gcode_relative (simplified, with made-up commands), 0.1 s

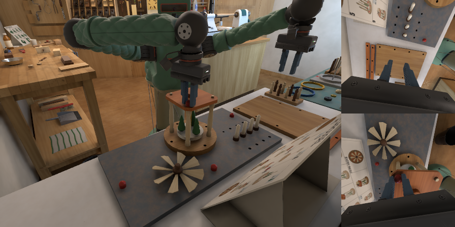R 885 -151 1022, 0 0 -100, -81 -59 0, 20. L 816 253 1070, 0 0 -100, -93 -35 0, 31. Camera 1395 -320 1287, -85 18 -50, 22 98 -2

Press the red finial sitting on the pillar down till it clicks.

T1 G91 G1 X0.0 Y0.0 Z-1.9 A0.0 B0.0 C0.0 S0.0
